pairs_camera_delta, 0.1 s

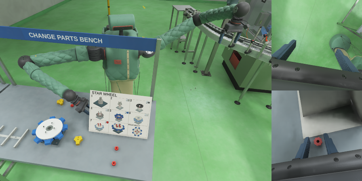R -338 170 1211, 65 64 41, -16 65 -75, 38. L 657 -350 1121, -3 75 66, -99 7 -12, 110. Base. Camera 970, 3 -75 -66

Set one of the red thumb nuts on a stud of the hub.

R: position x=-1 y=+12 z=+9 rotation rx=+0.0 ry=+0.0 rz=+0.1 | L: position x=+0 y=+0 z=+0
